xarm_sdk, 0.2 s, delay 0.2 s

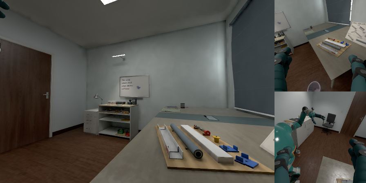R 297 -242 531, 20 94 -26, 97 -15 20, 126, tips 0 -75 146, 12 74 147, -12 74 147. L 386 257 454, 69 -68 -26, -73 -64 -25, 126, tips 0 75 145, 12 -74 147, -12 -74 147. Base. Head -4 -2. Camera 186 -5 269, 100 -7 3, -7 -100 0
right.set_servo_cartesian([297.4, -242.2, 530.7, 143.3, -70.7, 116.6])
right.set_gripper_position(850)
right.move_thumb(0.0, -74.9, 145.6)
right.move_index(11.5, 73.6, 146.7)
right.move_middle(-11.5, 73.6, 146.7)
left.set_servo_cartesian([385.8, 256.8, 453.5, -136.4, -68.8, -90.1])
left.set_gripper_position(850)
left.move_thumb(0.0, 75.2, 145.4)
left.move_index(11.5, -74.1, 146.5)
left.move_middle(-11.5, -74.1, 146.5)
base.move(0.0, 0.0, 0.0)
head.move(-3.8, -1.7)

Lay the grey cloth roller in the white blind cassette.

right.set_servo_cartesian([301.0, -244.0, 529.6, 143.5, -70.9, 116.4])
left.set_servo_cartesian([389.1, 255.0, 453.1, -136.9, -68.7, -89.7])
base.move(65.6, -45.8, 4.2)
